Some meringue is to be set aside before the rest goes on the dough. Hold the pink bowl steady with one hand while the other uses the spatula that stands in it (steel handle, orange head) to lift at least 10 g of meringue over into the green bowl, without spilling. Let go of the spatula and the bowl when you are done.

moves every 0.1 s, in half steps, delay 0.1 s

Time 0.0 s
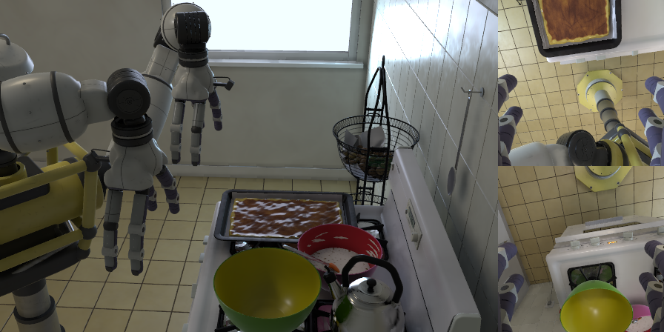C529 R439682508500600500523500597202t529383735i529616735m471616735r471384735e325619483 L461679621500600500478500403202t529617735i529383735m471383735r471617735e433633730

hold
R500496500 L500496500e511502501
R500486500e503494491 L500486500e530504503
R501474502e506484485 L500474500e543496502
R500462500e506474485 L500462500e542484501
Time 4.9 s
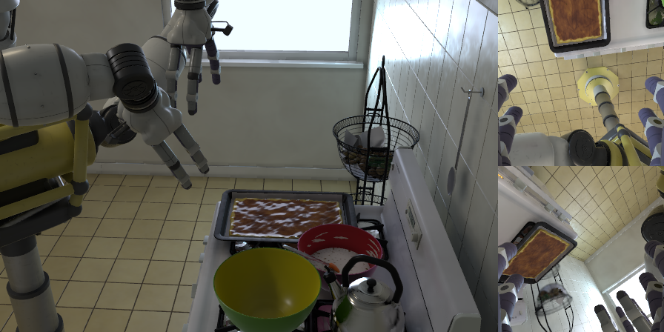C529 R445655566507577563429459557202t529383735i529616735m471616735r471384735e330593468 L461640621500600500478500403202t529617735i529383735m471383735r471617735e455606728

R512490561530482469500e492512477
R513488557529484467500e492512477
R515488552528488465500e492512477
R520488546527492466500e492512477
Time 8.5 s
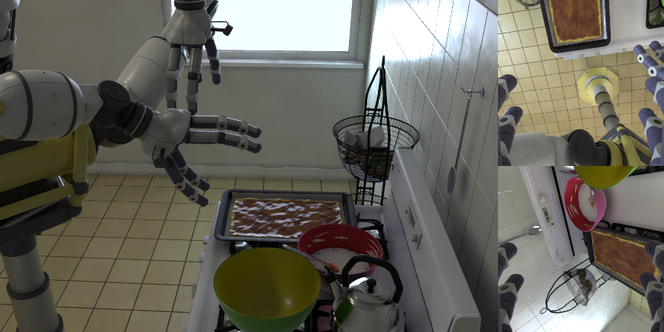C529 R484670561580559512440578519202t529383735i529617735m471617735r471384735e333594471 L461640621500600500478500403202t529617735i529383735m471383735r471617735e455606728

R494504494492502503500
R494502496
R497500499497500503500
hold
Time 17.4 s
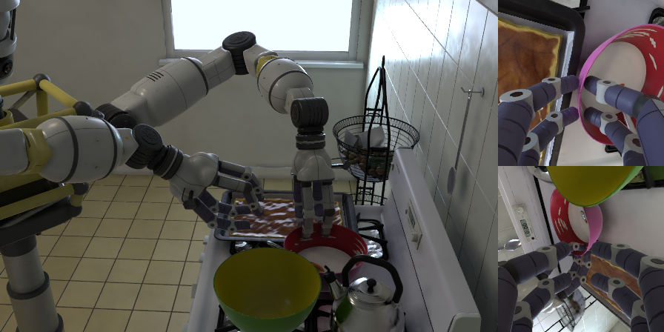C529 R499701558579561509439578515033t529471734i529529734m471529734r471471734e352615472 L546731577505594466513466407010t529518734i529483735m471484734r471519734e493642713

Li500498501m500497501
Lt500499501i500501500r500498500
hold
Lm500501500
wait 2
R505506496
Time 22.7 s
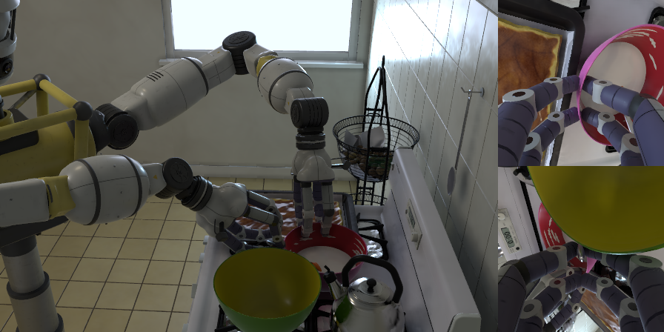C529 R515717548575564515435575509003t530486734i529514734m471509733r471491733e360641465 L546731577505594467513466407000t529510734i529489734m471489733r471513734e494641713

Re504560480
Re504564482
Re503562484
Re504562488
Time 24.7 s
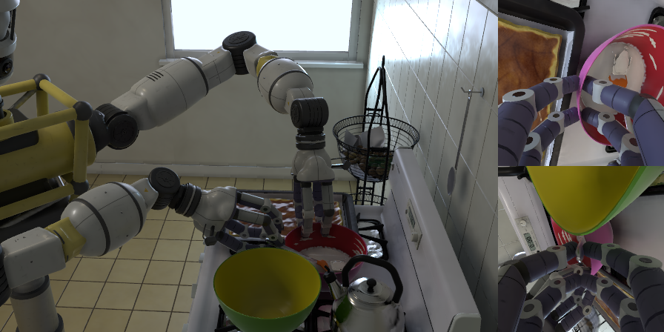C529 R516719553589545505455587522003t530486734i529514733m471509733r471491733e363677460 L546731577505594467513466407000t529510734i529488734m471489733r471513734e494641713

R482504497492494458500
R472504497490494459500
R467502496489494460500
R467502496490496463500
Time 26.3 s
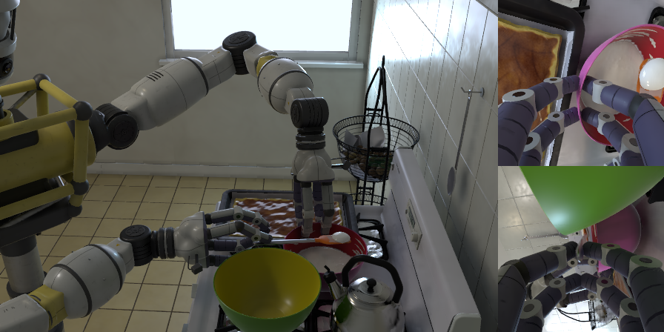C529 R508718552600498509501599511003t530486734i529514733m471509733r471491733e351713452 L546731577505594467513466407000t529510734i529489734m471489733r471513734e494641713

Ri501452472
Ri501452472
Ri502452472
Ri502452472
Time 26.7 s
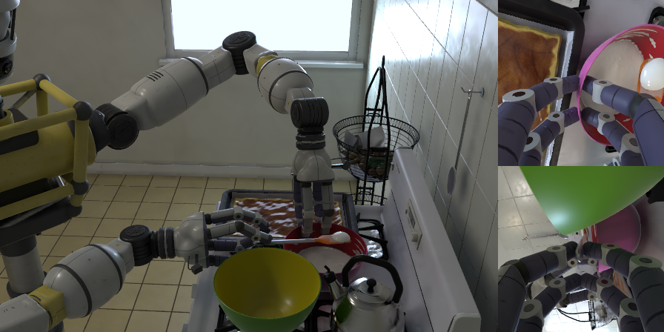C529 R508718552600498509501599511003t530486734i529514733m471509733r471491733e351713452 L546731577505594467513466407000t529510734i529489734m471489733r471513734e494641713

Ri502452472
Ri502452472
Ri502452472
Ri502452472
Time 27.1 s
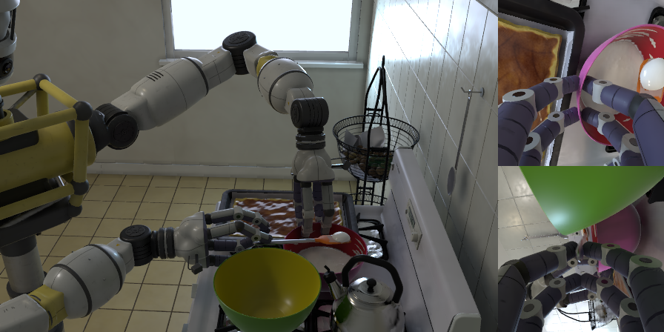C529 R508718552600498509501599511003t530486734i529514733m471509733r471491733e351713452 L546731577505594467513466407000t529510734i529489734m471489733r471513734e494641713

Rt499535481i502452472
Ri502452472
Ri502452472
Ri502452472
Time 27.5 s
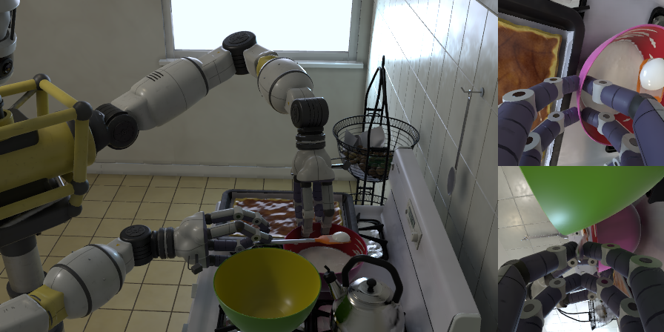C529 R508718552600498509501599511003t530486734i529514733m471509733r471491733e351713452 L546731577505594467513466407000t529510734i529489734m471489733r471513734e494641713

Ri502452472
Ri502452472
R497496499i502452472
R497492499504502499500i502452472
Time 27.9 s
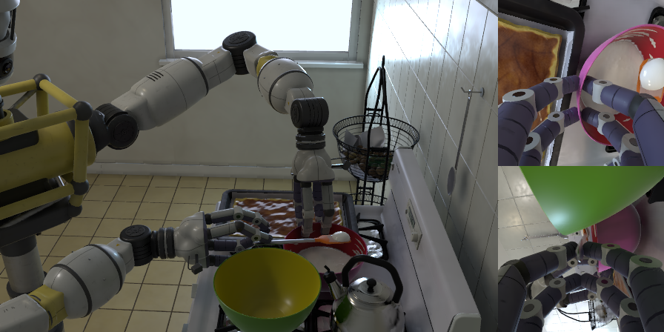C529 R508718552600498509501599511003t530486734i529514733m471509733r471491733e351713452 L546731577505594467513466407000t529510734i529489734m471489733r471513734e494641713

R493480498508502499500i502452472
R489470497511502501500i502452472 Lt500465480i500549469r500453471
R480456492513504500500i502452472
R472448486513506500500i502452472
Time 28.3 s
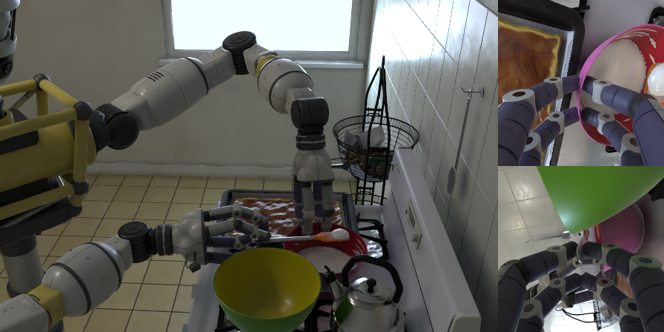C529 R506715552600498507501599516003t530486734i529514733m471509733r471491733e351713452 L546731577505594467513466407000t529510734i529489734m471489733r471513734e494641713

R463446477511506501500i502452472
R451450468508508499500i502452472
R441458456504510499500i502452472
R433468451501510497500i502452472
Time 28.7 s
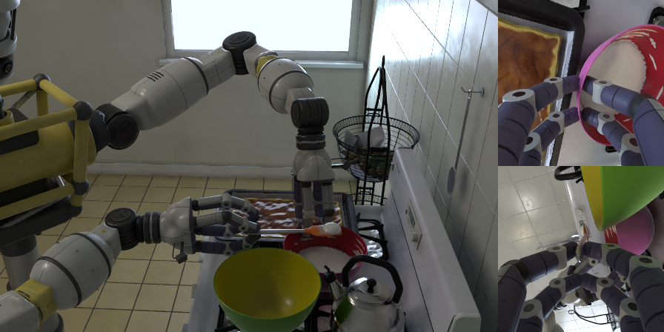C529 R498704547600499503501597524003t530486734i529514733m471509733r471491733e348710447 L546731577505594466513466407000t529510734i529489734m471489733r471513734e494641713

R428476444499510498500i502452472
R423484439499512498500i502452472
R423490439499512498500i502452472
R423498439500514500500i502452472
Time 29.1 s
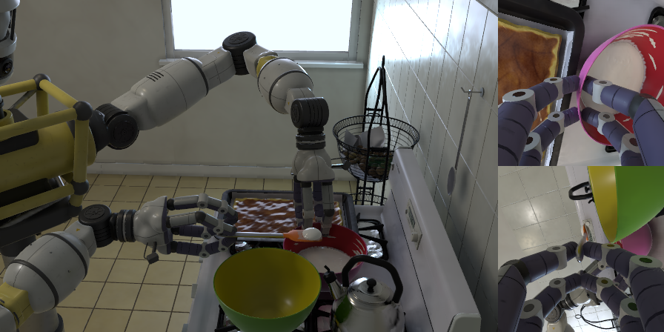C529 R483699536600499496502597524003t530486734i529514733m471509733r471491733e339709438 L546731577505594466513466407000t529510734i529489734m471489733r471513734e494642713

R425504441499514503500i502452472
R431508445499514504500i502452472e463498470
R444510451501514508500i502452472
R457512460503512514500i502452472
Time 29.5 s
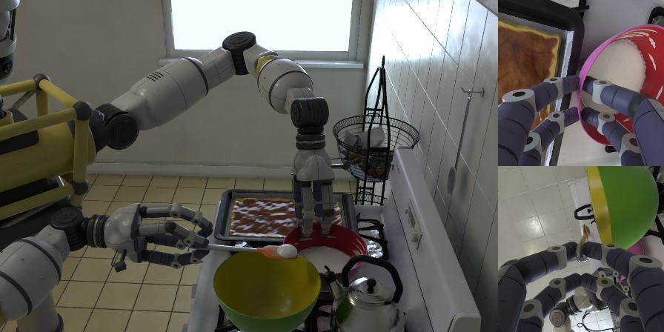C529 R468700524599501488502597524003t530486734i529514733m471509733r471491733e329710430 L546731577505594466513466407000t529510734i529489734m471489733r471513734e494642713

R478508472505508521500i502452472
R496506482505506528500t499535480i502452472
R511498490504506532500i502452472
R521490495505504534500i502452472
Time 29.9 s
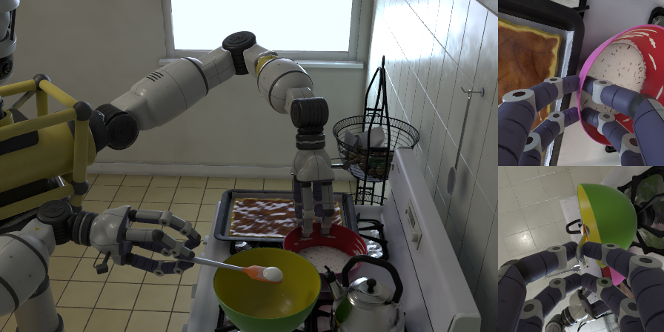C529 R462702517597515484490596527003t530486734i529514733m471509733r471491733e327704427 L546731577505594467513466407000t529510734i529489734m471489733r471513734e494641713

R530480496506504536500i502452472
R535472497506502536500i502452472
R537464496506502536500i502452472
R540460495504500537500i502452472
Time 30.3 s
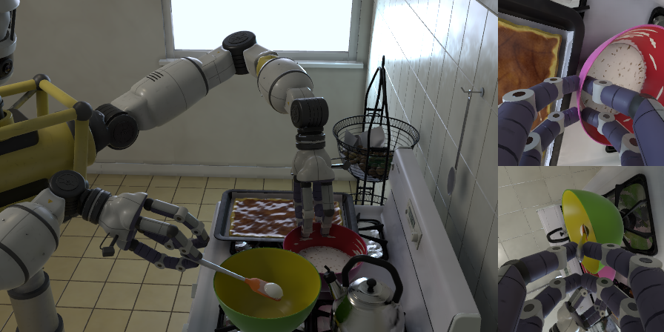C529 R467700516590540483467589531003t529486734i529514733m471509733r471491733e335690430 L546731577505594467513467407000t529510734i529489734m471489733r471513734e494641712

R543462496503500535500i502452472
R545462496503500535500i502452472
R547462497504500532500i502452472
R549460496504500530500i502452472
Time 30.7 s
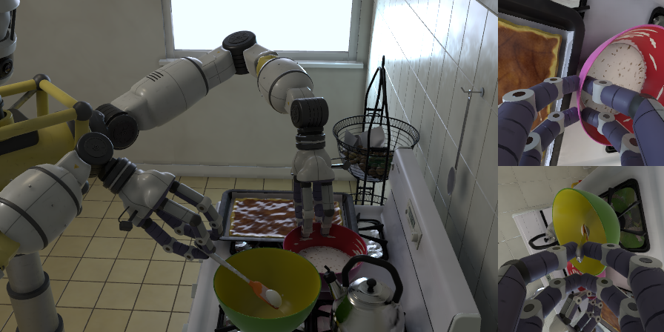C529 R475694515576563484444576534003t529486734i529514733m471509733r471491733e344674438 L546731577505594467513467407000t529510734i529489734m471489733r471513734e494641712

R543466496503500527500i502452472
R537472496501500523500i502452472
R527482497501502515500i502452472
R518486496498502507500i502452472
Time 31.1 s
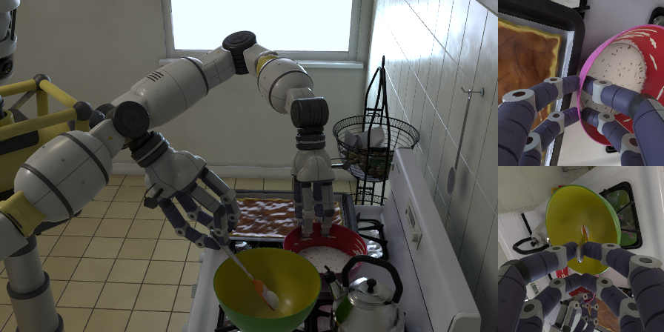C529 R484687515559579487428560536003t529486734i529514733m471509733r471491733e354662449 L546731577505594467513467407000t529510734i529489734m471489733r471513734e494641712

R510494499498500501500i502452472
Ri502452472
R499500498i502452472
Ri502452472
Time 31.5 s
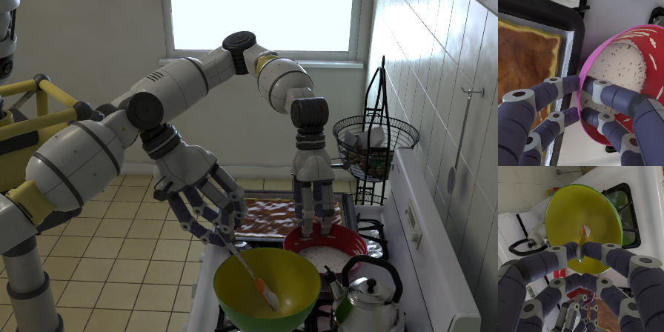C529 R486686515555582487425556536003t529486734i529514733m471509733r471491733e357659453 L546731577505594467513466407000t529510734i529489734m471489733r471513734e494641713

Ri502452472
Ri502452472
R499496498i502452472
R494490500499500496500i502452472
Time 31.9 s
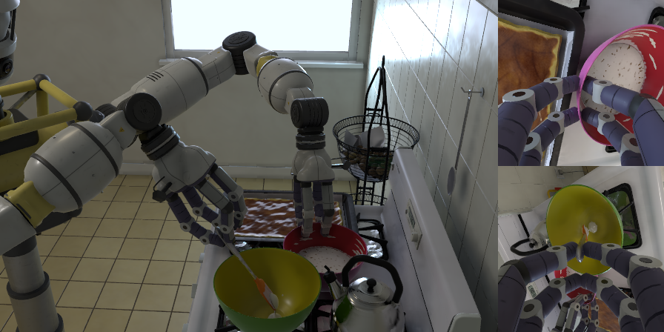C529 R486686515556581486426557536003t529486734i529514733m471509733r471491733e356659453 L546731577505594467513466407000t529510734i529489734m471489733r471513734e494641713

R485478499499498492500i502452473
R474462498499496485500i502452473
R467452496499494484500i502452473
R465448495499494484500i502452473
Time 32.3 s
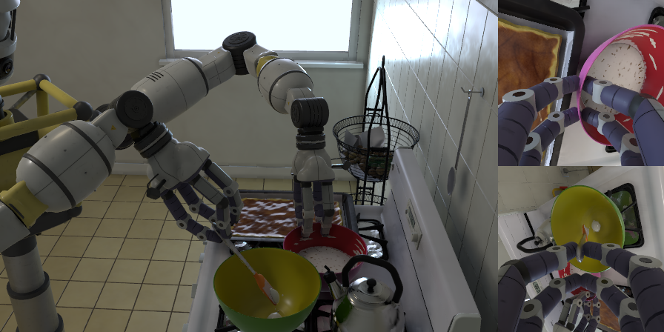C529 R484681514561578487429561534003t529486734i529514733m471509733r471491733e353659449 L546731577505594466513466407000t529510734i529489734m471489733r471513734e494642713

R470458497499496485500i502452473
R480472498501496489500i502452473
R489484499i502452473
Ri502452473
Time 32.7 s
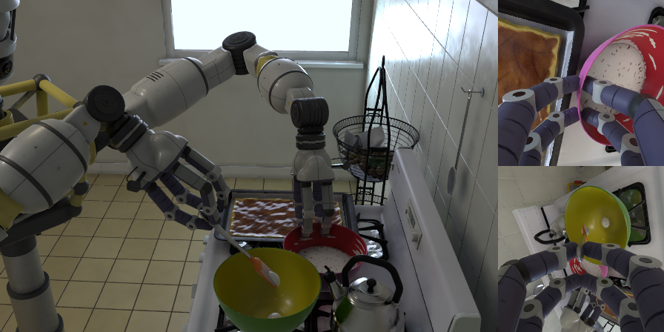C529 R478672514570570488435570532003t529486734i529514734m471509733r471491733e347658442 L546731577505594466513466407000t529510734i529489734m471489733r471513734e494642713

Ri502452473
Ri502452473
Ri502452473
Ri502453473
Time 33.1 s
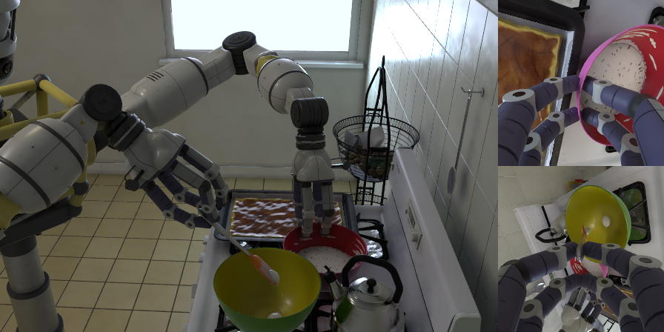C529 R477671514570571489435569532003t529486734i529514734m471509733r471491733e347658442 L546731577505594467513466407000t529510734i529489734m471489733r471513734e494641713

Ri502453473 Lt501465480i499549468
Ri502453473
Ri502452473
Ri502453473
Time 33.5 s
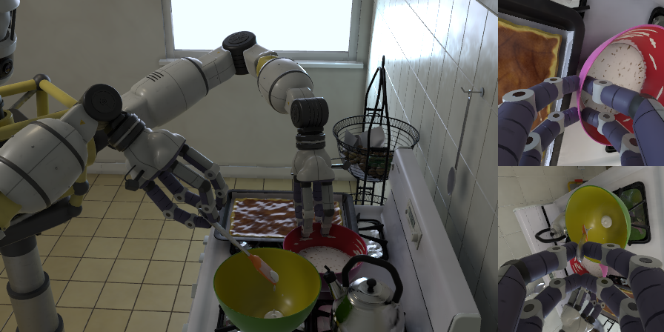C529 R477671514570571489435569532003t529486734i529514733m471509733r471491733e347658442 L546731577505594467513466407000t529510734i529489734m471489733r471513734e494641713

Ri502453473
Ri502453473
Ri502453473
Ri502453473
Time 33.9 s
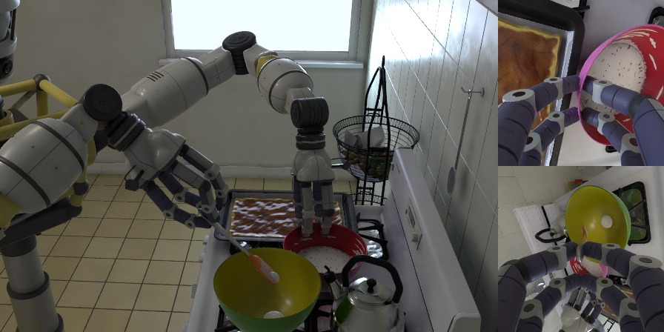C529 R477671514570571489435569532003t529486734i529514733m471509733r471491733e347658442 L546731577505594467513466407000t529510734i529489734m471489733r471513734e494641713

Ri502453473
Ri502453473
Ri502453473
Ri502453473
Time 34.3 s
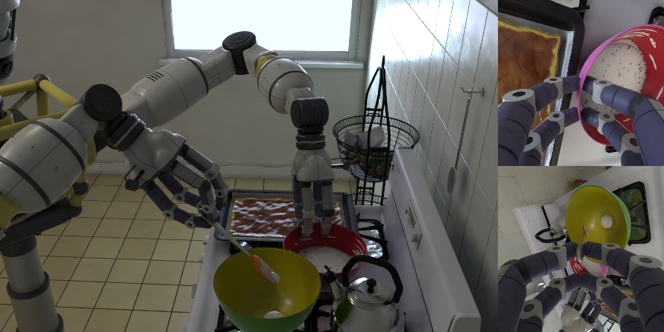C529 R477671514570571489435569532003t529486734i529514733m471509733r471491733e347658442 L546731577505594467513466407000t529510734i529489734m471489733r471513734e494641713

Ri502453473
Ri502453473
Ri502453473
Ri502453473
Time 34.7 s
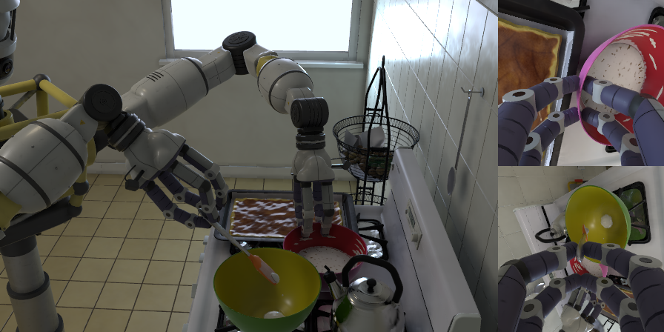C529 R477671514570571489435569532003t529486734i529514733m471509733r471491733e347658442 L546731577505594467513466407000t529510734i529489734m471489733r471513734e494641713

Ri502453473
Ri502453473
Ri502453473
Ri502453473
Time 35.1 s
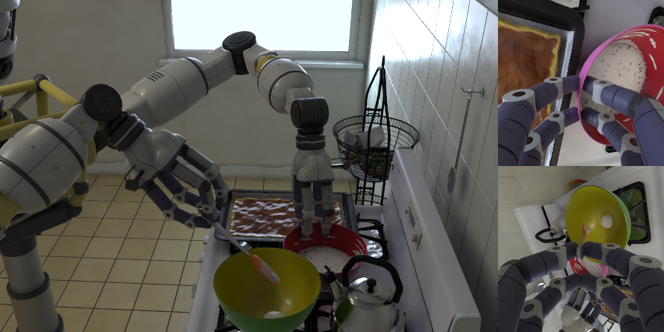C529 R477671514570571489435569532003t529486734i529514733m471509733r471491733e347658442 L546731577505594467513466407000t529510734i529489734m471489733r471513734e494641713

Ri502453473
Ri502453473
Ri502453473
Ri502453473
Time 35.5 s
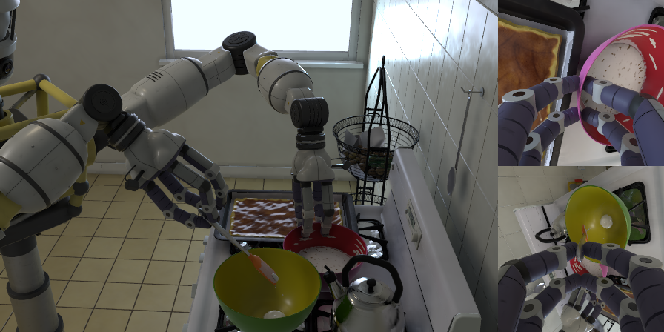C529 R477671514570571489435569532003t529486734i529514733m471509733r471491733e347658442 L546731577505594467513466407000t529510734i529489734m471489733r471513734e494641713

Ri502453473
Ri502453473
Ri502453473
Ri502453473
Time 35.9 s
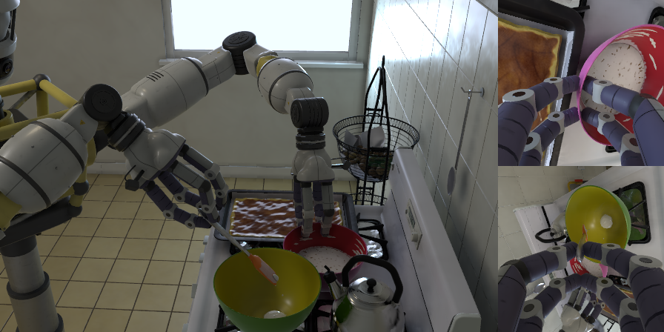C529 R477671514570571489435569532003t529486734i529514733m471509733r471491733e347658442 L546731577505594467513466407000t529510734i529489734m471489733r471513734e494641713

Ri502453473
Ri502453473
Ri502453473
Ri502453473
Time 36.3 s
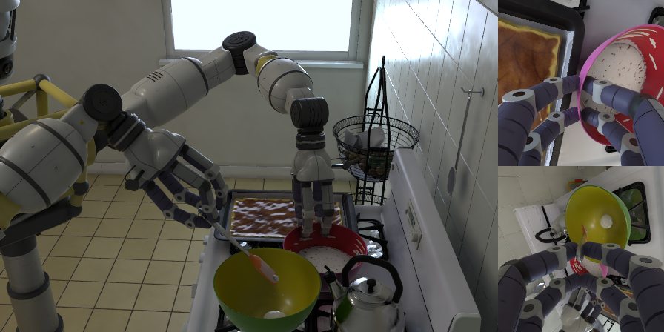C529 R477671514570571489435569532003t529486734i529514733m471509733r471491733e347658442 L546731577505594467513466407000t529510734i529489734m471489733r471513734e494641713

Ri502453473
Ri502453473
Rt500536480i502453473
Ri502453473
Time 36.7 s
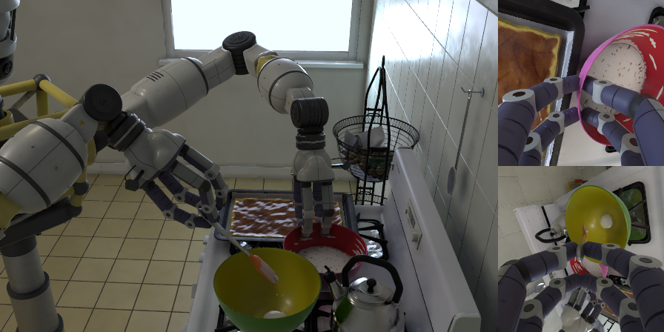C529 R477671514570571489435569532003t529486734i529514733m471509733r471491733e347658442 L546731577505594467513466407000t529510734i529489734m471489733r471513734e494641713

Ri502453473
Ri502453473
Ri502453473
Ri502453473
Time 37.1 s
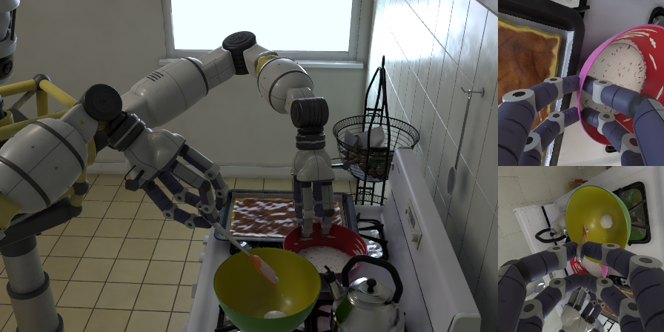C529 R477671514570571489435569532003t530486734i529514733m471509733r471491733e347658442 L546731577505594467513466407000t529510734i529489734m471489733r471513734e494641713

Ri502453473
Ri502453473
Ri502453473
Ri502453473
